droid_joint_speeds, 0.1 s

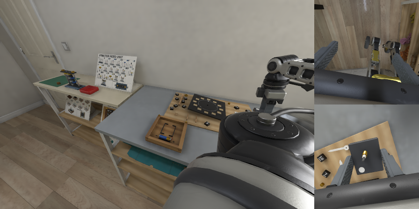R joints 77 138 -84 87 89 -93 -62, -24 -682 127, -20 -4 -98, -19 98 -1, 55. L joints 135 59 -100 104 120 -112 49, 360 279 317, 0 0 -100, 0 -100 0, 110. Torso joints 377. Base. Head -49 34. Camera 98 -67 428, 54 -62 -57, -75 -66 0

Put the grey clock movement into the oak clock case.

[-0.01, 0.00, 0.17, 0.69, 0.26, -0.18, 1.51, 0.59, 0.00, 0.00, 0.00, 0.00, 0.00, 0.00, 0.00, 0.00, 0.001, 0.000, 0.000, 0.00, 0.00, 0.00]
